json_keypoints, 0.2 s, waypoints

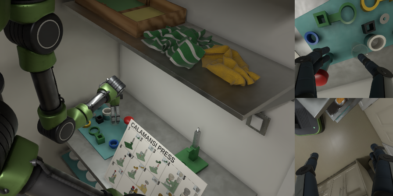R 600 -220 114, 0 0 -100, 100 0 0, 126, tips 0 -75 146, 12 74 147, -12 74 147. L 286 584 107, 0 0 -100, -13 99 0, 70, tips 0 44 146, 12 -43 147, -12 -43 147. Base. Camera 330 -596 1088, 8 80 -59, 100 -7 4
{"right": {"points": [600.7, -219.7, 234.0, 527.4, -219.9, 114.2, 673.5, -219.9, 113.8], "thumb": [0.0, -74.8, 145.6], "index": [11.5, 73.6, 146.7], "middle": [-11.5, 73.6, 146.7]}, "left": {"points": [286.2, 583.5, 227.3, 280.3, 628.4, 107.4, 291.7, 539.3, 107.2], "thumb": [0.0, 44.1, 145.6], "index": [11.5, -42.8, 147.0], "middle": [-11.5, -42.8, 147.0]}, "base": [0.0, 0.0, 0.000]}

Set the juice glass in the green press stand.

{"right": {"points": [600.7, -219.3, 234.0, 527.4, -219.7, 114.2, 673.5, -219.7, 113.9]}, "left": {"points": [285.0, 606.5, 222.6, 286.8, 651.8, 102.7, 282.6, 561.9, 102.5], "thumb": [0.0, 44.4, 145.6], "index": [11.5, -43.1, 147.0], "middle": [-11.5, -43.1, 147.0]}}
